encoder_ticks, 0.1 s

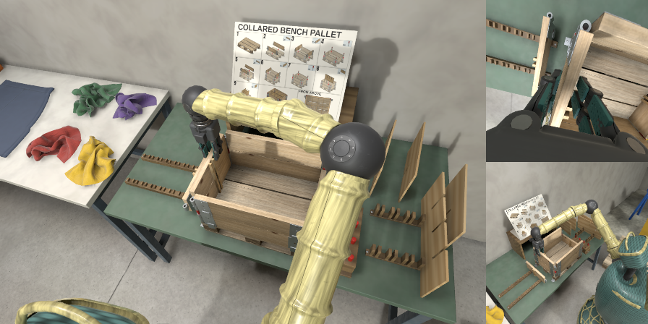R joints 133 25 54 95 -51 -75 72, 744 -55 268, -1 -1 -100, -33 -94 1, 30. Torso joints 460. Base. Camera 87 -256 1062, 60 9 -79, 1 -99 -11
3562,2327,2659,3134,1462,1191,2869,30,460,0,0,2048

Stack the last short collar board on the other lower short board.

3574,2320,2671,3107,1479,1161,2857,34,459,0,0,2048
